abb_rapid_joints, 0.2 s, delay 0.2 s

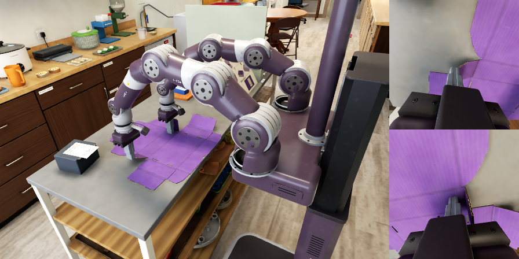R joints -14 60 12 64 -1 43 14, 556 -67 15, 0 -1 -100, 1 -100 1, 0. L joints 0 51 16 70 -1 43 1, 554 197 49, 0 1 -100, 1 -100 -1, 0. Torso joints 756. Base. Camera -114 739 673, 47 -71 -53, -85 -53 -5
T_ROB_R: MoveAbsJ [-13.8,60.2,12.4,64.3,-0.5,43.1,13.8], vmax, fine, tool0;
T_ROB_R: g_MoveTo 0.0;
T_ROB_L: MoveAbsJ [0.5,51.3,15.7,70.3,-1.1,42.6,0.8], vmax, fine, tool0;
T_ROB_L: g_MoveTo 0.0;
Set_torso [756.1];
Set_base [0.0,0.0,0.0];

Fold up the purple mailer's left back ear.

T_ROB_R: MoveAbsJ [-13.9,61.1,12.3,63.6,0.1,43.3,13.3], vmax, fine, tool0;
T_ROB_L: MoveAbsJ [-3.8,49.9,14.9,70.4,0.0,44.8,4.3], vmax, fine, tool0;
T_ROB_L: g_MoveTo 0.3;
